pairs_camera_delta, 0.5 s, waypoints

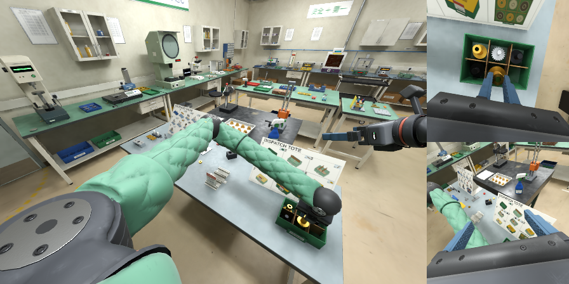R 400 -27 438, -19 -3 98, 97 -18 18, 110. L 411 330 626, 21 64 74, 77 37 -53, 22. Base. Camera 758, -1 -82 -57

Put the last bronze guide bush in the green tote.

R: position x=+0 y=+0 z=+0 rotation rx=+0.0 ry=+0.0 rz=-0.1 | L: position x=+0 y=+19 z=+14 rotation rx=-1.0 ry=+0.0 rz=+0.1 grip=-22 | base forward=+0 left=+0 turn_left=+0.0
